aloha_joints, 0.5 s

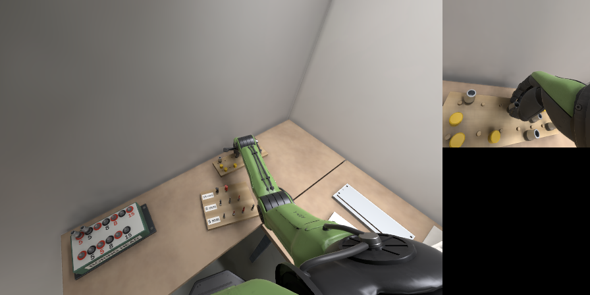R joints 30 10 60 -52 14, 653 -273 50, 3 -1 -100, 96 -28 3, 10, tips 15 34 125, 24 59 126, 7 59 126, -10 40 66. Torso joints 823. Base. Head -17 49. Camera 125 -23 755, 63 -20 -75, -30 -96 0
[0.516, 0.175, 1.054, -0.916, 0.245, 0.11, 0.015, 0.034, 0.125, 0.024, 0.059, 0.126, 0.007, 0.059, 0.126, -0.010, 0.040, 0.066, 0.823, 0.000, 0.000, 0.000, -0.300, 0.850]

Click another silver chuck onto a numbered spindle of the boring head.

[0.516, 0.175, 1.056, -0.918, 0.246, 0.00, 0.017, 0.048, 0.120, 0.023, 0.053, 0.124, 0.006, 0.052, 0.123, -0.010, 0.040, 0.063, 0.823, 0.000, 0.000, 0.000, -0.297, 0.850]
